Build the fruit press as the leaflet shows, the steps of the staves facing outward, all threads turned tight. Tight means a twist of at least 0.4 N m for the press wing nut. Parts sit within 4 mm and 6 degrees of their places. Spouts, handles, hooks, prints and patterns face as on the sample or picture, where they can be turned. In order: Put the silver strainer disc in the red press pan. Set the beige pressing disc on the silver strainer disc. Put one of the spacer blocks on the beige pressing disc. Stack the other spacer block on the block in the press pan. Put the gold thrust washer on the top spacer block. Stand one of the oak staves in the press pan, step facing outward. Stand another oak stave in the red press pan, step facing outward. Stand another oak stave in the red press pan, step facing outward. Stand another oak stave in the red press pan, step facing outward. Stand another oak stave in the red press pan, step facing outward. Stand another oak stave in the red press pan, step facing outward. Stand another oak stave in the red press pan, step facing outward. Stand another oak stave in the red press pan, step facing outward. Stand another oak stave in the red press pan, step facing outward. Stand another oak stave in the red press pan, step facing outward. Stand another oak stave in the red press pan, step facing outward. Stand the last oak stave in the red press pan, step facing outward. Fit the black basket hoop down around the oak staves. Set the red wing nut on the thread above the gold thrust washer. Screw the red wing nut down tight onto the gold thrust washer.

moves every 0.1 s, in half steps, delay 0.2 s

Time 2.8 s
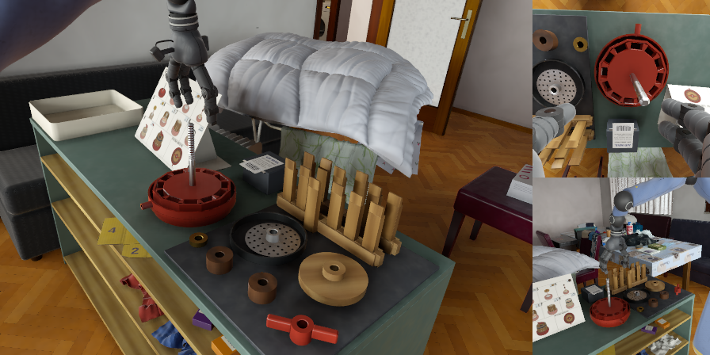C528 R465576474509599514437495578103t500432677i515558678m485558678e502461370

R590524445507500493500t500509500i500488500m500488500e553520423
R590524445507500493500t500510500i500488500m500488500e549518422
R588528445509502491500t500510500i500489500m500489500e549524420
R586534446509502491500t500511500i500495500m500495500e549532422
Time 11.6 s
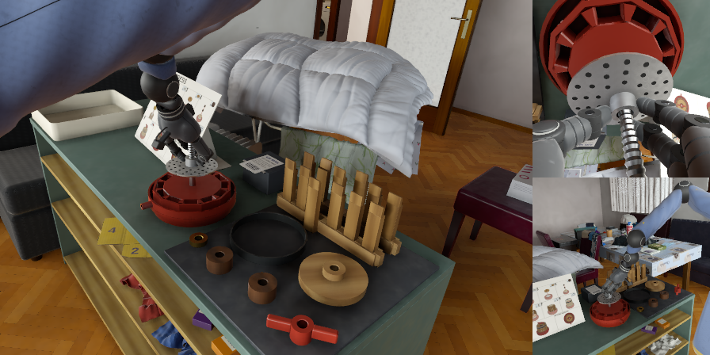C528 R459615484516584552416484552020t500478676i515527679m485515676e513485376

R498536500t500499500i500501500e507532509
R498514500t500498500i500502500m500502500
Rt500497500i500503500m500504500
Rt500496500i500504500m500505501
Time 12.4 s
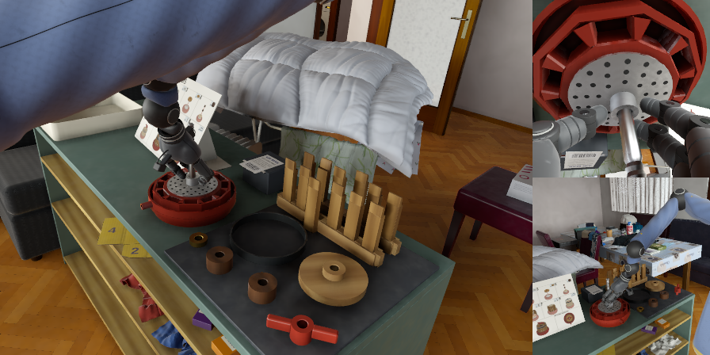C528 R459626484516584552416484552038t500469676i515534678m485525677e514495380

R498450500498500500500
R498424500494500501500e491448479
R496404502492500503500m500501500e487434473
R496394502490500503500e484430470
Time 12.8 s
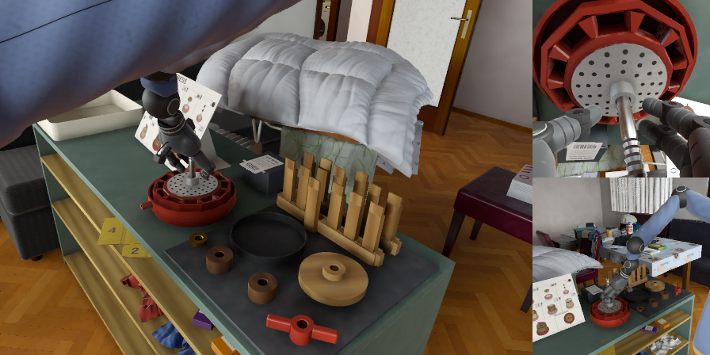C528 R459619484516585551416484552048t500464676i515535678m485533678e514492378

R498390502490500503500t500494500i500506500m500507500e482432468
R498390502490500503500e480436468
R498388502488500503500e480438468
R500388502488500503500e480442470
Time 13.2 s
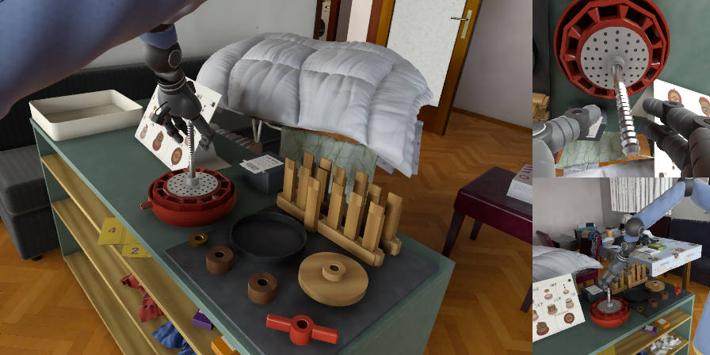C528 R459597484514588546417485553053t500461676i515537678m485537678e511476372

R511396493490500501500e486450465
R531418474490500501500e502464451
R551450456490500503500e521480437
R570492441490500503500e537502435
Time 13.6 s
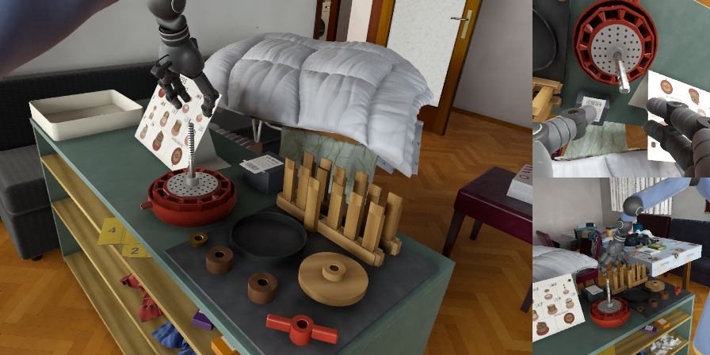C528 R461575483512591539417488554059t500458676i515541678m485540678e506463365

R573524435490500503500e545520440
R571544437488500503500e546532448
R569550439488500503500e543534453
R568550442490500501500e539532455
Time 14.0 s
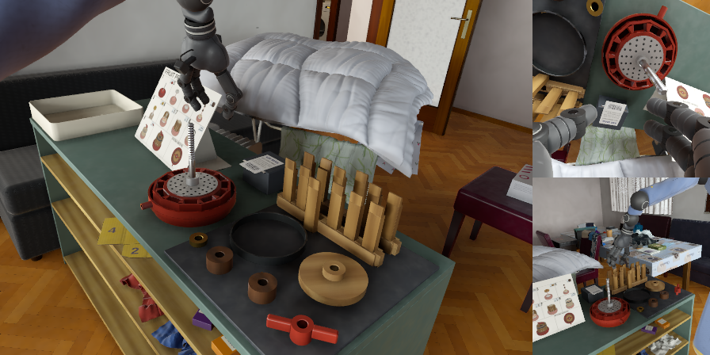C528 R476575470509594533417489555060t500458676i515541678m485540678e513462351

R569550437490500501500e539532453
R569552437490500501500e535534456
R569552439490500503500e533536456
R567550440490500503500e529534458
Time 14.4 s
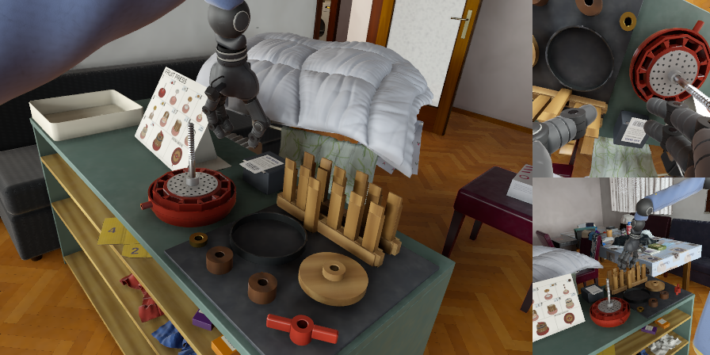C528 R491586457507596526417492555060t500458676i515541678m485540678e521468340

R569550439488502501500e529532458
R567550440490502501500e526534463
R567550440490500501500e524532463
R569550439490500501500e524532461
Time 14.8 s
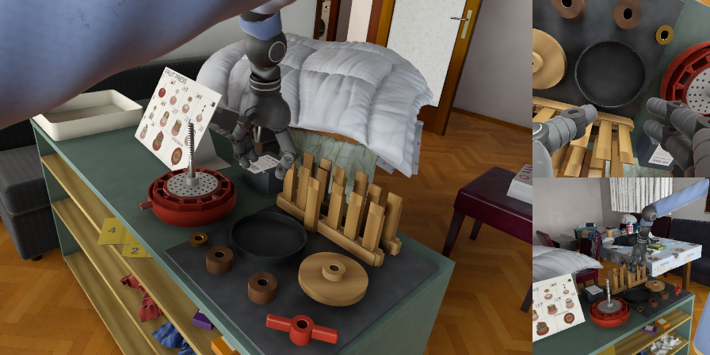C528 R507598443505598519417494556060t500458676i515541678m485540678e528475330

R568550442490500501500e522534467
R569552439490500501500e521534469
R569550439490500501500e519534470
R567548440490500503500e522546467
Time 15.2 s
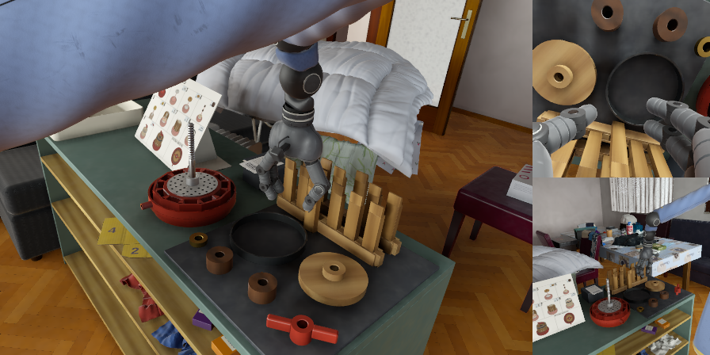C528 R522609430503599512417496556060t500458676i515541678m485540678e533481322

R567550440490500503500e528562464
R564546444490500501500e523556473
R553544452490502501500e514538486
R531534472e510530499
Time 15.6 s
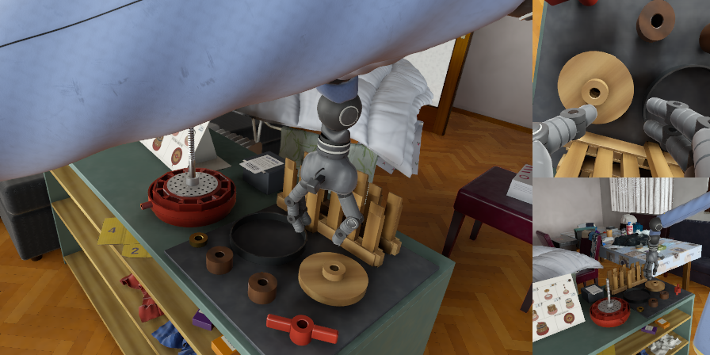C528 R538621417501600505417498556060t500458676i515541678m485540678e537490314

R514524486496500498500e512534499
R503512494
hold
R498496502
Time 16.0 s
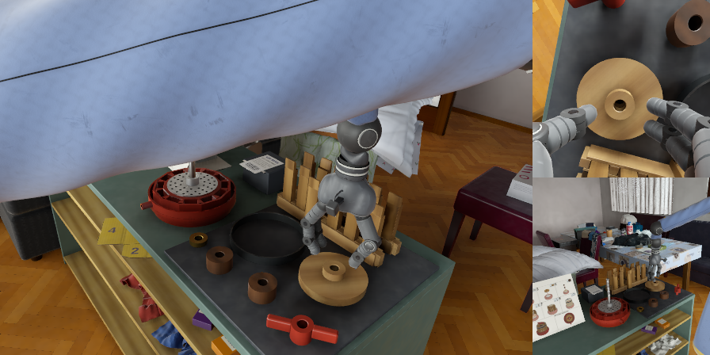C528 R544628411500600501418499557060t500458676i515541678m485540678e540497312

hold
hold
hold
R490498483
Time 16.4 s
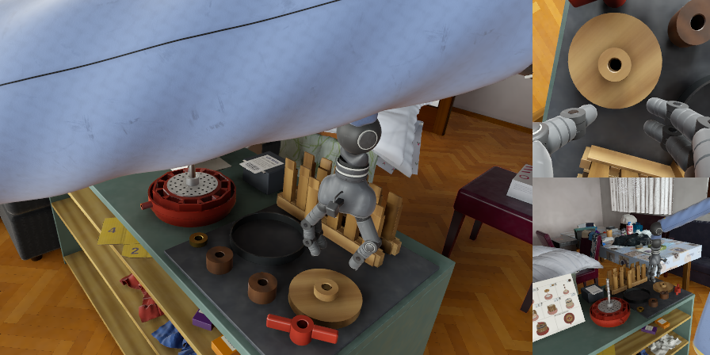C528 R544628411500600501418500557060t500458676i515541678m485540678e540498312

R482498464
R475498445
R472500435
R478508448
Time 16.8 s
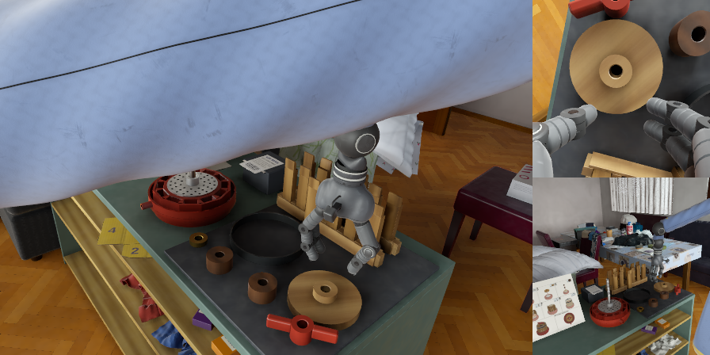C528 R542628406501600501418500557060t500458676i515541678m485540678e541498308

R487514471e502508480
R493522491
R496524498t500504500i500496500m500496500
R498524498t500505500i500495500m500495500
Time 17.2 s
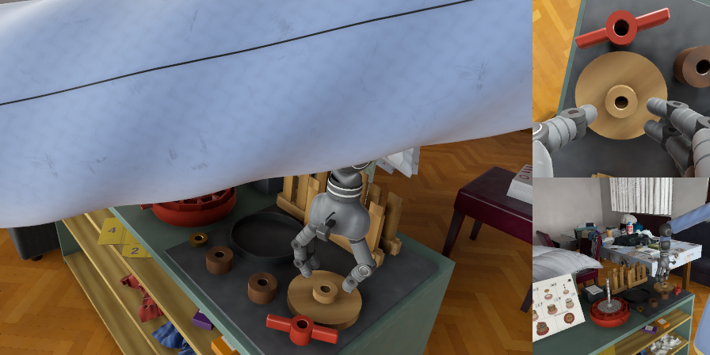C528 R539631397501600501418500557060t500458676i515541678m485540678e541500298

R498520498t500508500i500491500m500492500
R498512500t500502500i500498500m500498500
Rt500512497i500491498m500491498
Rt500505500i500495500m500495500
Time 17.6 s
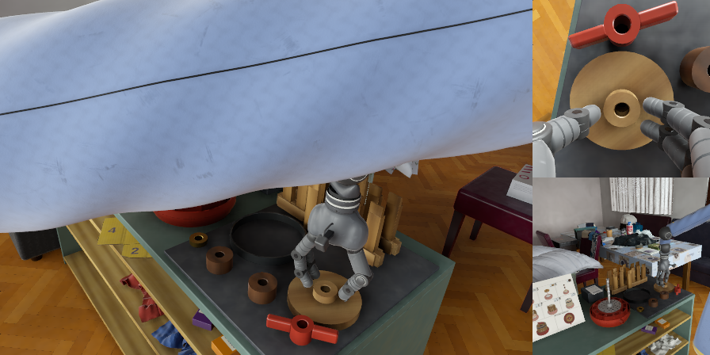C528 R539636397500600500418500557048t500464676i515535678m485535678e542503299

R496498500
Rt500497501i500502501m500497501
Rt500508498i500494499m500495499
R498496500t500520493i500485496m500487496
R498478500t500531488i500476492m500480493
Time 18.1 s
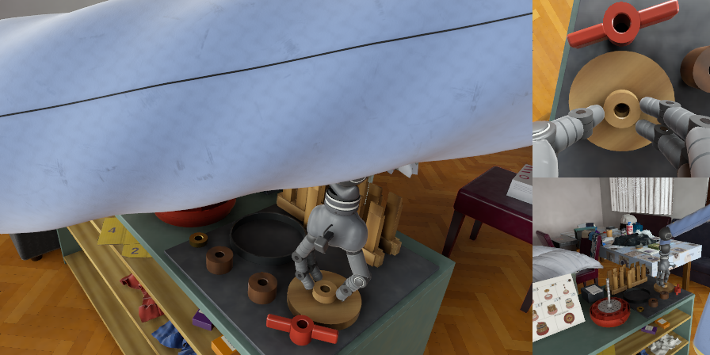C528 R539637397500600501418500557041t500467677i515532678m485529678e542503300

R496456502t500528489
R487430510t500526490i500476492e489462495
R478410521t500522492i500479494m500485495e485452508
R464404538t500523492i500478494m500484495e485452524
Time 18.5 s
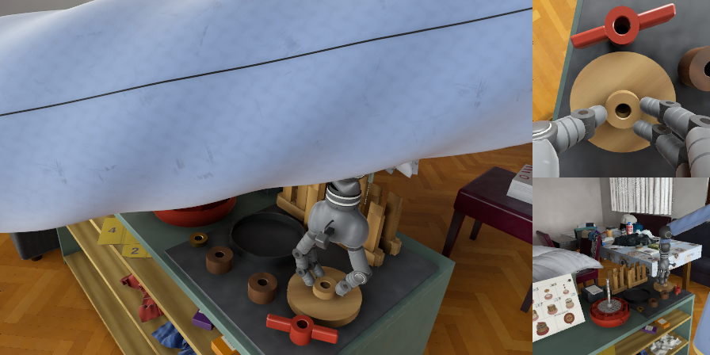C528 R539633397500600501418500557035t500471675i515532678m485526677e542501298

R452412554i500479494e485456540
R443426563t500522492m500485495e484460556
R438438570e485468564
R432446574t500521493i500480494m500486496e484472572
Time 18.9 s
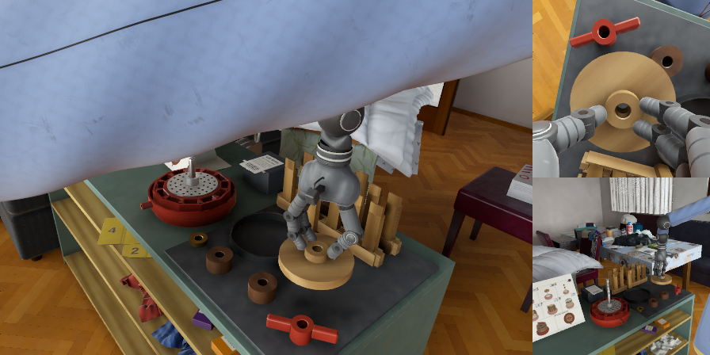C528 R532615404501600501418500557035t500471676i515531678m485526677e538490303

R430452575e483474575
R429452577e479476577
R430452575e477476575
R430452577t500520493i500481494m500487496e474478573
